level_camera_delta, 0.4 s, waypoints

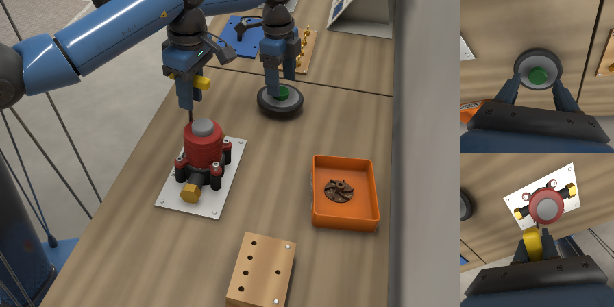R -68 551 720, 0 100 0, -47 0 -88, 22. L 129 639 899, 13 99 -9, 55 0 83, 66. Base. Camera 711, 1 70 72, 100 -2 0

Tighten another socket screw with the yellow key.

R500505500500469500478 L500500500500500500500 B500500500
